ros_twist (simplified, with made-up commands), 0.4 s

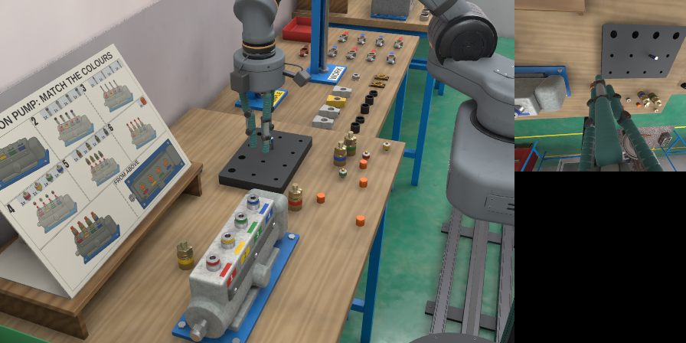R 534 -6 902, 0 1 -100, 66 -75 -1, 22. Base. Camera 182 950 1512, 30 -78 -56, -94 -34 -3

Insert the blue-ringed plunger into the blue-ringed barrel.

twist: {linear: {x: 0.046, y: -0.223, z: -0.070}, angular: {x: 0.00, y: 0.00, z: 0.00}}
gripper: {position: 0.022}
cmd_vel: {linear: {x: 0.000, y: 0.000}, angular: {z: 0.000}}
